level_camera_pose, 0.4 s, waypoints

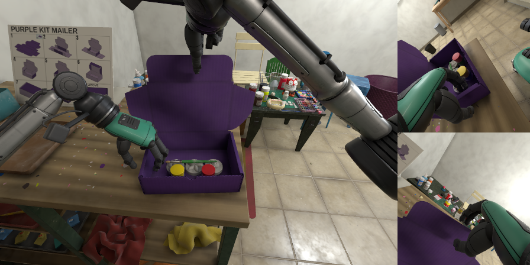R -4 139 427, -1 93 37, -2 -37 93, 40, tips 15 19 124, 24 74 125, 6 74 125, -10 40 66, -21 39 60. L -130 349 299, -1 100 -1, -100 -1 -3, 39, tips 15 -20 124, 24 -74 125, 7 -74 125, -10 -40 66, -21 -39 60. Base. Head -2 26. Camera 1206, 0 64 77, 100 -1 0
R499535357499593537498463593040t500500500i500500500m500500500r500500500l500500500 L468587325499600499400499497039t500500500i500500500m500500500r500500500l500500500 B500500500 E500500

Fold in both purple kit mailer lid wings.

R499535357499593537498463593038t500502500i500498500m500498500r501500500 L468587325499600500400499497037t500498500i500502500m500502500l500499500
